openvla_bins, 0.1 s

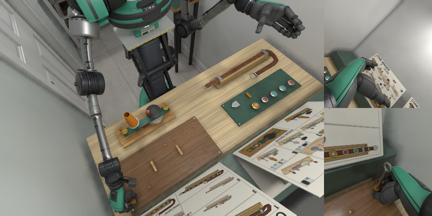R -120 397 659, 45 48 75, -32 87 -37, 7, tips 15 29 124, 16 59 126, 6 43 75, -10 40 66, -22 39 60. L 368 -248 493, -10 93 -36, -99 -4 15, 96, tips 15 12 123, 21 -106 124, 4 -106 125, -13 -107 122, -28 -104 102. Base. Camera 770, -9 -41 -91

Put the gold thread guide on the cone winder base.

128 128 128 128 128 128 0 129 134 126 129 123 126 128 128 127 128 128 127 129 128 127 128 128 128 128 128 128 255 128 128 128 128 128 128 128 128 128 128 128 128 128 128 128 128 128 128
